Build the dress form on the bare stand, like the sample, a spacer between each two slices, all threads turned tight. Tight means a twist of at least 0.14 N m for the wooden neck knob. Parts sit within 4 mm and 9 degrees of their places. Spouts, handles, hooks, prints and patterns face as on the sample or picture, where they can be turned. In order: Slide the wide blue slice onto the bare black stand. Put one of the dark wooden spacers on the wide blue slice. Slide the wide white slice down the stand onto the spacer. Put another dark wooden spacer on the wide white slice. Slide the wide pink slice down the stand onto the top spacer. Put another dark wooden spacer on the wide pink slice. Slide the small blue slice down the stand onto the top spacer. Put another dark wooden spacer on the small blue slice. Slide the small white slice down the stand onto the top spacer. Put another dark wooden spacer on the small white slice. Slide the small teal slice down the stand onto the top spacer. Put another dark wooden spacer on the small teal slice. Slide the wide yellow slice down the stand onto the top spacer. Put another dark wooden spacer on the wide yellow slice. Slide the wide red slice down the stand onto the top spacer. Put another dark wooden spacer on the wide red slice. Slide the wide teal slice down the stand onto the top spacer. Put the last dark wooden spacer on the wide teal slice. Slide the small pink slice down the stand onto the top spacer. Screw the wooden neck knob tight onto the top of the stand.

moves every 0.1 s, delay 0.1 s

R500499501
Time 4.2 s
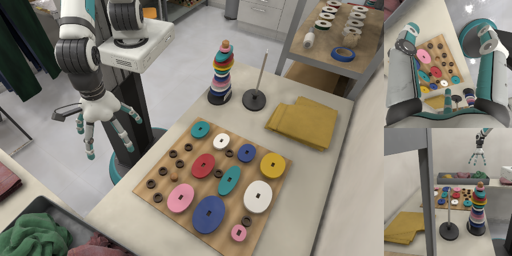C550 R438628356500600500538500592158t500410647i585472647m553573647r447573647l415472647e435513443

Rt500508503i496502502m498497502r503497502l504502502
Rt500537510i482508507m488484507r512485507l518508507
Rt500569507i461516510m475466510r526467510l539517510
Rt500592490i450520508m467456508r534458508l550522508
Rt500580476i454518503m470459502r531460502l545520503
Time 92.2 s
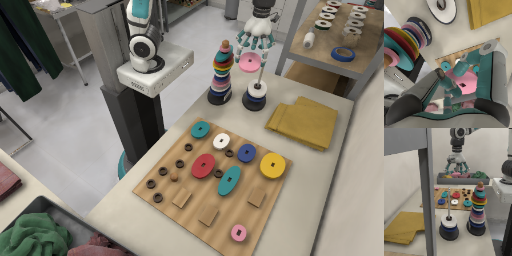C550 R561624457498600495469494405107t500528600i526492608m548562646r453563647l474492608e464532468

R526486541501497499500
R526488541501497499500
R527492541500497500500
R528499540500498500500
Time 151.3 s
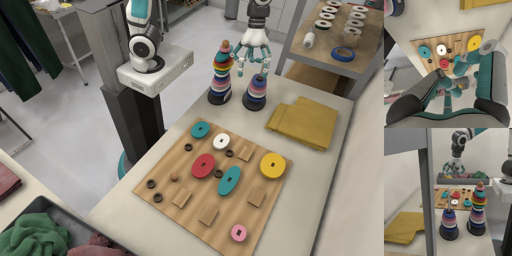C550 R554632435497595470491470405100t500528600i526492608m543559647r457559647l474492608e463532468

R480536471502514499500
R481540476503514499500
R483543480503514499500
R486544483502514499500
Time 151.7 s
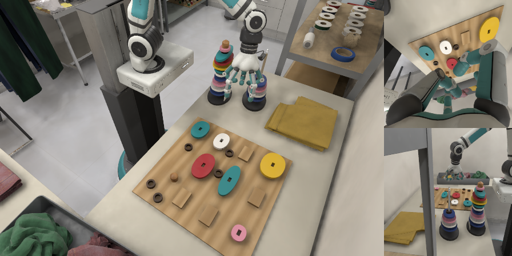C550 R545648422492597475470474408100t500528600i526492608m543559647r457559647l474492608e468533464

R488546486502513499500
R490548489502512498500
R493548493501510498500
R494546495501507499500
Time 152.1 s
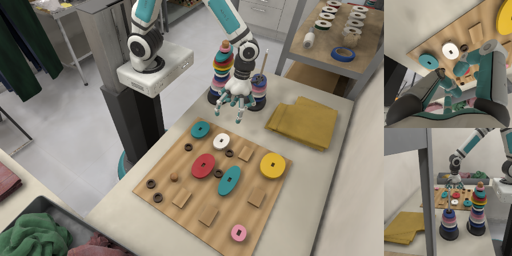C550 R540669416489598481452478415100t500528600i526492608m543559647r457559647l474492608e480537457

R495540497501504499500
R497533498
R498523499
R499515500
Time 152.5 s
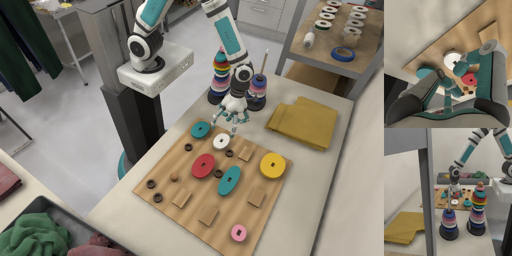C550 R539687414488598483445479419100t500528600i526492608m543559647r457559647l474492608e491544450

R499507500
hold
hold
hold
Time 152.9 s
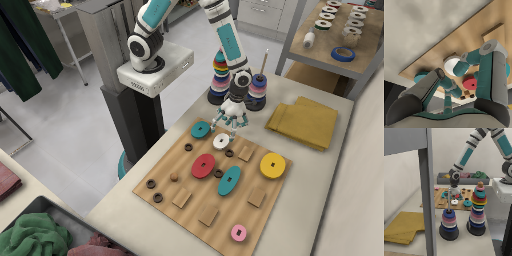C550 R539692414489598483445479419100t500528600i526492608m543559647r457559647l474492608e494546449

hold
hold
hold
R498504500
R498510500
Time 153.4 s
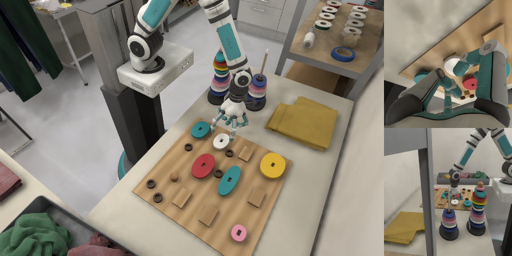C550 R539692414489598483445479419100t500528600i526492608m543559647r457559647l474492608e494546449

R499517500
R499520500
R498518500
R499513500
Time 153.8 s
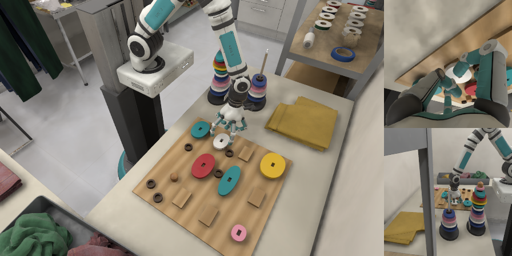C550 R539700414488598483445479419100t500528600i526492608m543559647r457559647l474492608e499549447

R499509500
R499507500
hold
R499500499
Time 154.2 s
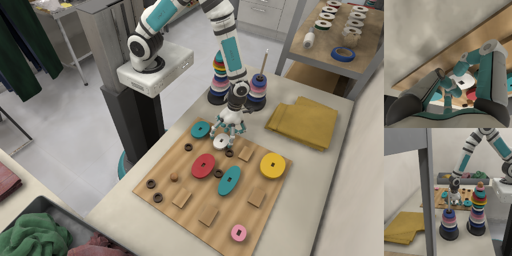C550 R538704414488598483445479419100t500528600i526492608m543559647r457559647l474492608e502552445

hold
hold
Rm493491500r507492500
hold
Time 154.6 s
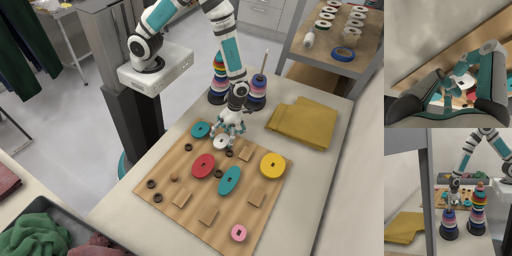C550 R538704414489598483445479419100t500528600i526492608m543559647r457559647l474492608e502553445

Rm494492500r506492500
Rm496495500r504494500
Rm494494500r506493499
Rm492493499r508492499
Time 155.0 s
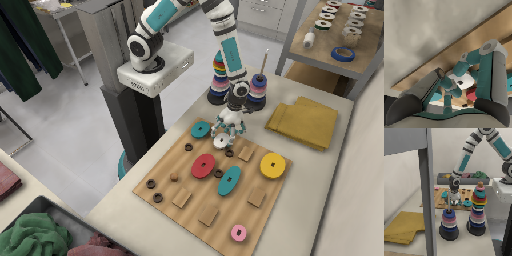C550 R538704414489598483445479419087t500528600i526492608m538551647r461551647l474492608e502553445

Rm490494499r510493499
Rm489495499r512495499
Rm487498499r514499500
Rm486501500r514501501
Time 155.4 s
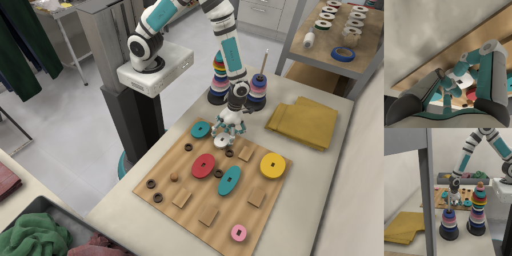C550 R539704414489598483445479419082t500528600i526492608m538547646r462546646l474492608e502553445

hold
hold
R499494500
R499488500
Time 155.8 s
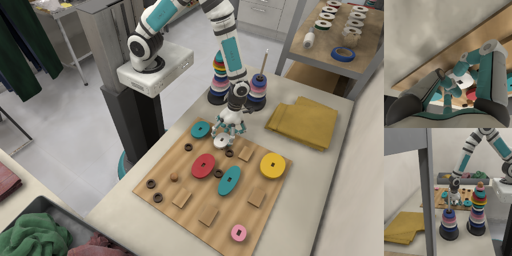C550 R539704414488598483445479419085t500528600i526492608m537550647r462549647l474492608e502553445

R499482500
R499477501
R502467506500499500500
R505459511500498500500
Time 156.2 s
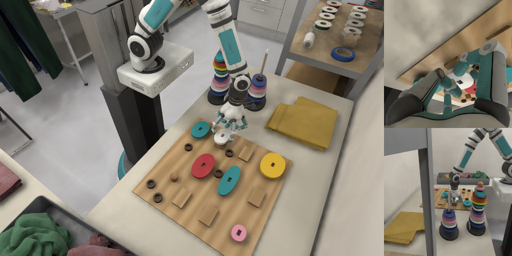C550 R539695415489598483445479419085t500528600i526492608m537550647r462549647l474492608e498548447

R508456518500497500500
R512457523500496501500
R514458526500495501500
R515460528501495500500
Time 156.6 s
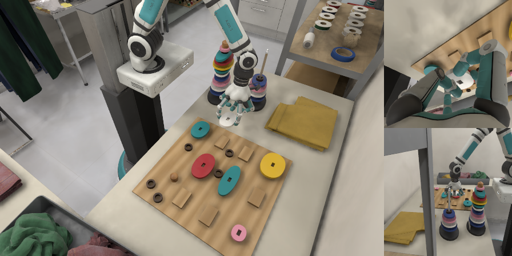C550 R544676423489598482450479416085t500528600i526492608m537550647r462549647l474492608e487540456

R515461529501495500500
R516462530500495500500
R516463531500495500500
R516464532501495500500
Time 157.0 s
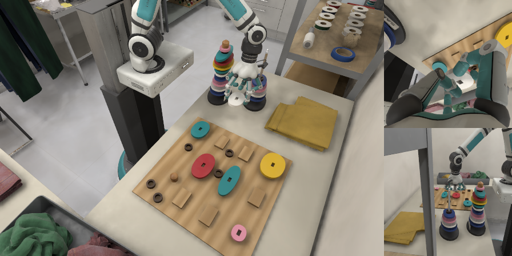C550 R551659437491598481457479412085t500528600i526492608m537550647r462549647l474492608e478536463

R517464532501495500500
R517465533500495500500
R517466533500495500500
R518466533501495500500
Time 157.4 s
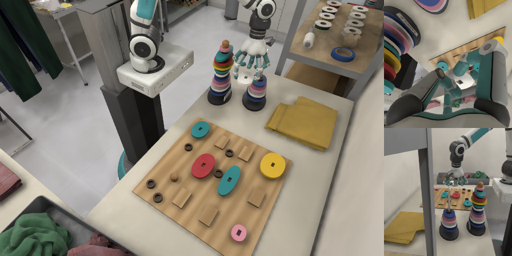C550 R559643452492598480464479409085t500528600i526492608m537550647r462549647l474492608e474534468

R519467534501495500500
R520470536500495500500
R522474537500495500500
R524478538501496500500
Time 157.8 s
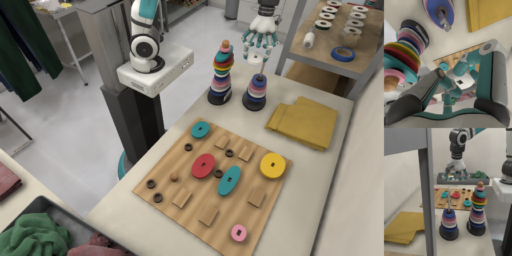C550 R569630467494598480471479407085t500528600i526492608m537550647r462549647l474492608e476535471

R526484538501497500500
R527492537500497500500
R524503531
R519511523
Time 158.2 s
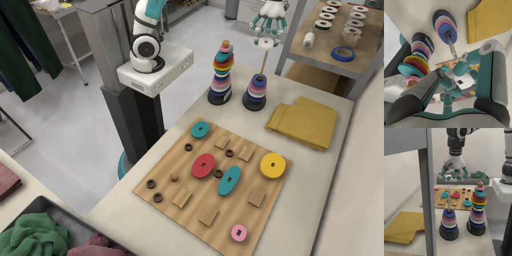C550 R581624484495598480476479405085t500528600i526492608m537550647r462549647l474492608e485539476

R510513512
R502512503
R498507499
hold
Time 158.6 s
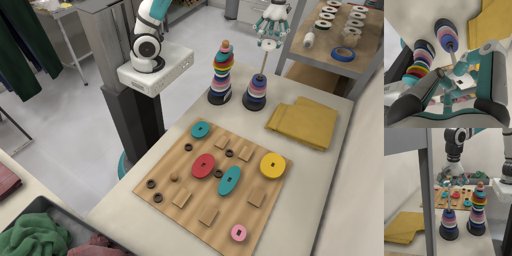C550 R585630489494598480476479405085t500528600i526492608m537550647r462549647l474492608e492542479

R499498500
hold
hold
hold
hold
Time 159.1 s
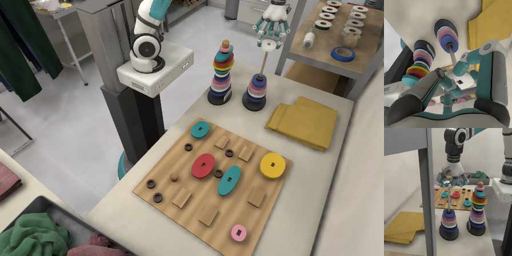C550 R585630489495598480476479405085t500528600i526492608m537550647r462549647l474492608e492542479

R498501499501499500500
R498503498502499500500
R498505498502499500500
R498507499
R498509500
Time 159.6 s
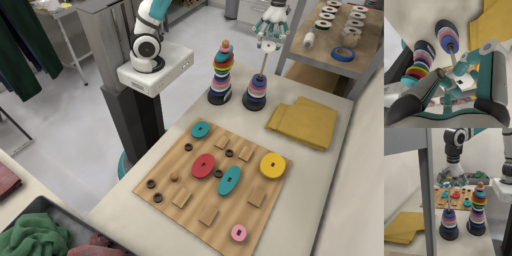C550 R585632488495598482477481404085t500528600i526492608m537550647r462549647l474492608e492542479

R498509500
R499508500
R499508500
R498509499
